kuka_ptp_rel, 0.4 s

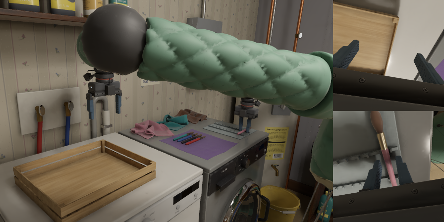R joints 98 63 -115 132 -99 75 -21, 560 -277 29, 0 -1 -100, -100 1 0, 29. L joints 111 56 -113 95 101 -83 36, 819 413 187, 0 0 -100, 0 -100 0, 110. Torso joints 654. Base. Camera 35 944 449, 64 -72 -26, -74 -67 4

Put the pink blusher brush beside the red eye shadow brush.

R: PTP_REL {A1 -0.15, A2 -0.08, A3 0.03, A4 -0.08, A5 -0.10, A6 -0.06, A7 0.02}
